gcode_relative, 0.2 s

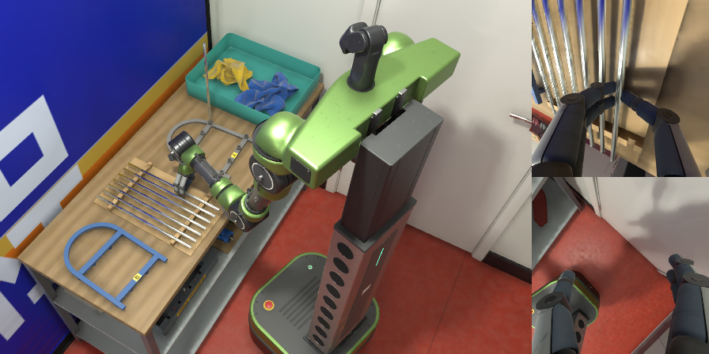R 205 -593 785, 8 -24 -97, -46 -87 18, 126, tips 0 -75 146, 12 74 147, -12 74 147. L 534 229 832, -11 41 -91, 23 -88 -42, 3, tips 0 8 143, 12 -12 147, -12 -12 146. Base. Camera -480 871 2496, 41 -44 -80, -70 -71 3

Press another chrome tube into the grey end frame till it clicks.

T2 G91 G1 X1.6 Y-6.2 Z18.6 A0.6 B-1.3 C-0.3 S0.0
T2 M100 (thumb) 0.0 0.3 1.0
